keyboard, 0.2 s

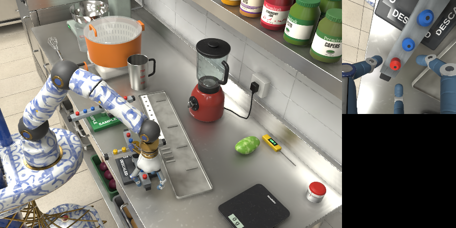R -57 1034 819, 0 100 0, 94 1 35, 70, tips 0 -42 146, 38 21 147, -38 21 146. Base. Camera 1107, 1 65 76, 100 -2 0

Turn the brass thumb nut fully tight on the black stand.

> r1 x2 thumb 0 3 -1 index -3 -1 0 middle 2 -1 0
